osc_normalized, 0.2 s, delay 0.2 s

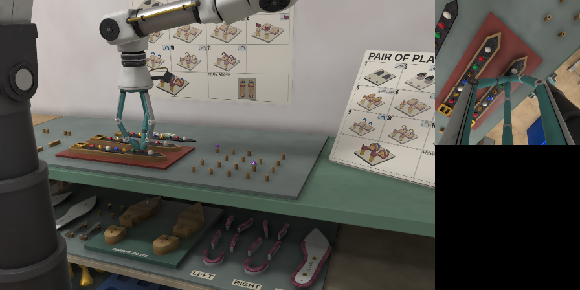R 394 -8 51, 0 0 -100, -99 -16 0, 0, tips 0 -6 199, 5 3 199, -6 3 199. Base. Camera -457 -574 361, 88 37 -30, 38 -93 -3

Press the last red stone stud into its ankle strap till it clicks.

[-0.003, 0.001, -0.011, 0.000, 0.000, 0.000, 1.00, 0.000, 0.014, 0.001, -0.031, -0.019, -0.015, 0.024, -0.024, -0.004, 0.001, -0.002, 0.000]
